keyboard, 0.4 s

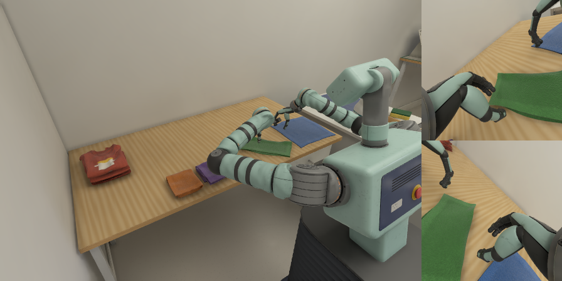R 336 652 1116, -14 98 -15, -72 0 69, 40, tips 13 13 105, 18 66 105, 3 66 105. L 191 653 1005, 17 98 10, 47 1 -88, 40, tips 13 -13 104, 18 -66 105, 4 -66 105. Base. Camera 1523, -2 55 84, 100 4 0

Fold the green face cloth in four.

R> a1 w2 i1 q1 j1 L> d1 s4 i1 q2 l1 x1
